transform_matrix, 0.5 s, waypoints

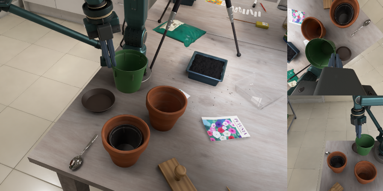R 184 -97 225, -2 17 -98, 17 -97 -17, 2. Camera 719 -128 613, -70 18 -69, 17 98 8
matrix: 0.985 0.174 -0.025 0.184 0.175 -0.970 0.171 -0.097 0.006 -0.173 -0.985 0.225; gripper: 0.002

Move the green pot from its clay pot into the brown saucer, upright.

matrix: 0.969 0.244 -0.046 0.141 0.248 -0.955 0.163 -0.187 -0.004 -0.169 -0.986 0.140; gripper: 0.000
